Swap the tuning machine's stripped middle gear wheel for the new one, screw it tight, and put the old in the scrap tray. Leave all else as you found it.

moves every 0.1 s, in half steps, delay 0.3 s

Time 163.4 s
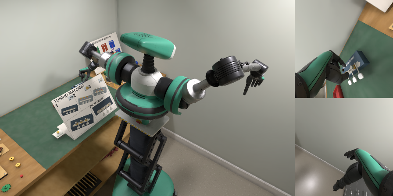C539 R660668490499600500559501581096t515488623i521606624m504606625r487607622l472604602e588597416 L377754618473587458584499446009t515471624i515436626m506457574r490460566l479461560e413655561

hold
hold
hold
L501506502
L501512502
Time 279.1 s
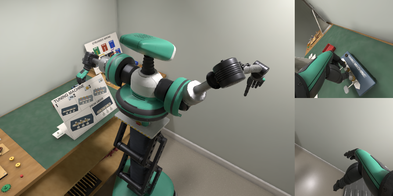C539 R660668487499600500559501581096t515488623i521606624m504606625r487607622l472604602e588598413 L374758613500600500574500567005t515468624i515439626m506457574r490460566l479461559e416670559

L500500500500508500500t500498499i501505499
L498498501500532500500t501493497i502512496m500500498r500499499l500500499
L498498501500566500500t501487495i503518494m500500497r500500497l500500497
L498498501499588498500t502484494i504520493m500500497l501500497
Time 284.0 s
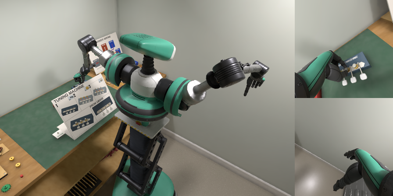C539 R660668488499600500559501581096t515488623i521606624m504606625r487607622l472604602e588597413 L373758613500600499580500440000t514463624i518442626m507456566r490460558l479460553e413640554

hold
L505496501
Lt504487495i500515494r500499500
L505496501502496499500t502495498i500506498
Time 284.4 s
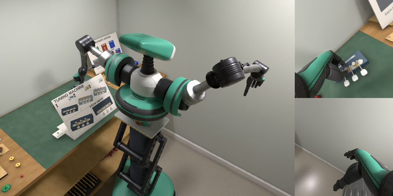C539 R660668487499600500559501581096t515488623i521606624m504606625r487607622l472604602e588597413 L373758613500600500577500436000t514463624i518441626m507456563r490459557l478459551e413640554

L505496501502490499500t500501500i501500500r500501500
L504496502501462502500t500501500i501499500r500501500
L502498503501430502500t500502500i501499500
L503502501500410500500i500498500
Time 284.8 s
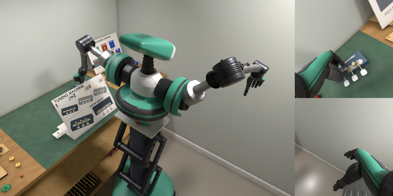C539 R660668487499600500559501581096t515488623i521606624m504606625r487607622l472604602e588597413 L373758613500600500577500436000t514463624i516441626m507455563r490458556l478458551e413640554

L502504499500404500500t501502500i500498500
L502504499498402501500
L503504498497402499500
L503502498499402498500t500501500i499499500m500501505r500502502l500502504
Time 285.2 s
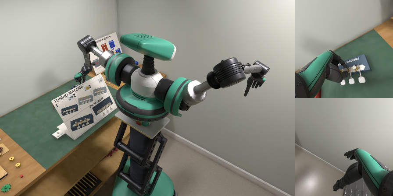C539 R661669487499600500559501581096t515488623i521606624m504606625r487607622l472604602e588597413 L373757614500600501598501481004t514466624i518438626m507455563r490459556l478458551e414645557

L503502498500404500500t500502500i498500499m500500506r500501506l500501503
L504502495498430501500m500500506r500500505l501502505
L506504494497466499500i499500500m500500502r500500503l500500503
Lm500500502r500499504l500500503
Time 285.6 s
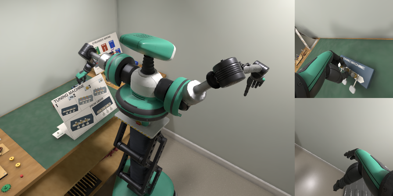C539 R660668487499600500559501581096t515488623i521606624m504606625r487607622l472604602e588597413 L373757614500600501587500548006t514468624i517437626m507456566r490460558l478460553e414664558

Li499500500m500500502l500500502
L499500498r500500502
Lm500500502r500500502l501500501
Lt500497500i500503500m500501503l501501502
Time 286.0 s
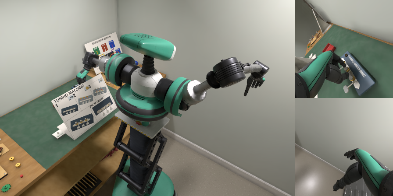C539 R660668487499600500559501581096t515488623i521606624m504606625r487607622l472604602e588597413 L374758613500600500574500568008t514469624i516437626m507456570r490460564l478460557e416670559

L500500500500502500500t501496500i501504500r500500501
L500498500500504500500i501504500
L500498500500504500500t500497500i500499500
L500498500500504500500t500497501i500499500
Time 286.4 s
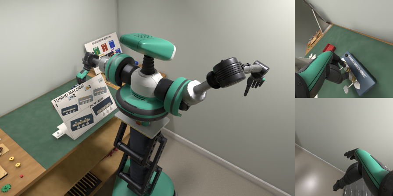C539 R660668487499600500559501581096t515488623i521606624m504606625r487607622l472604602e588597413 L374758613500600500574500567006t514469624i515438625m507456573r490460566l479461559e416670559

L500500500500506500500
L500500500500518500500t500499499i500502499
L498498501500550500500t501493497i501509497m500500499r500500498l500499498
L498498501500578500500t501490496i501512496m500500497r500500497l501500497
